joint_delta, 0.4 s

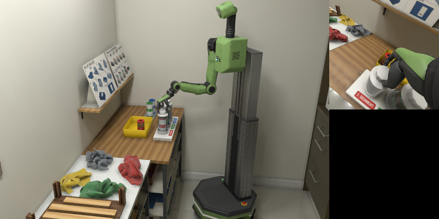R joints 1 0 104 -67 21, 502 -144 203, 6 21 -98, 96 -28 -1, 24, tips 0 20 122, 19 73 125, 6 45 63, -10 43 56. Torso joints 939. Base. Camera 1221 2078 1141, -29 -88 -37, -95 32 -1

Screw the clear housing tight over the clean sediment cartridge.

R514496494483404504t500496500i501503500m500500500r500499500 B500500500
